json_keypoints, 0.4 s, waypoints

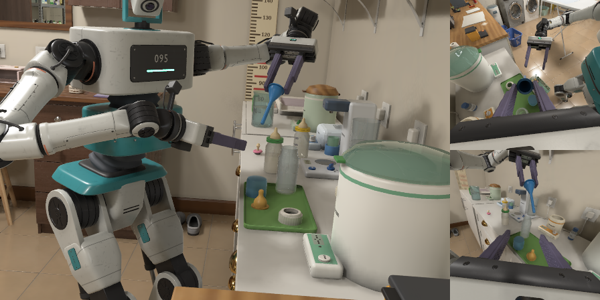R 406 -11 177, 12 95 -29, 99 -13 0, 80. L 418 166 299, 17 -71 -69, -97 -24 0, 44. Base. Camera 1126 -909 453, -61 75 -25, 77 64 6
{"right": {"points": [391.0, -124.5, 211.8, 355.9, -4.4, 176.5, 455.4, -17.1, 176.6]}, "left": {"points": [398.0, 251.2, 381.3, 387.3, 158.7, 299.1, 449.7, 173.9, 298.9]}, "base": [0.0, 0.0, 0.000]}

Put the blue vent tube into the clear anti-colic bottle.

{"right": {"points": [389.0, -113.7, 191.4, 358.4, 6.6, 152.6, 457.3, -10.1, 152.5]}, "left": {"points": [415.7, 240.1, 391.4, 398.7, 177.0, 286.2, 458.4, 191.2, 286.0]}}
